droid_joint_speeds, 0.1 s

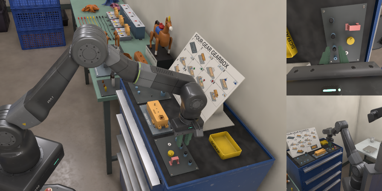R joints -25 51 57 0 72 80, 659 210 45, 0 0 -100, -82 -57 0, 23. Torso joints 499. Base. Camera 658 -455 771, -20 76 -62, 95 29 6

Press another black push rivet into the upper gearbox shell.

[0.00, 0.02, 0.04, 0.00, -0.06, 0.00, 0.79, 0.000, 0.000, 0.000, 0.00]
